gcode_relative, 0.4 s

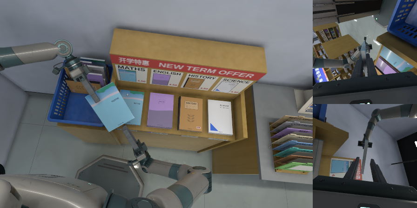R 384 -93 263, 53 62 58, -55 -27 79, 40. L 474 62 374, -54 -62 -58, 55 27 -79, 12. Base. Camera 194 -207 1248, 35 -1 -94, 21 -97 9

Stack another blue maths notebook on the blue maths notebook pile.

T1 G91 G1 X12.6 Y14.3 Z11.2 A0.1 B-0.4 C-0.5 S40.1
T2 G91 G1 X0.0 Y0.0 Z0.0 A0.0 B0.0 C0.0 S0.9
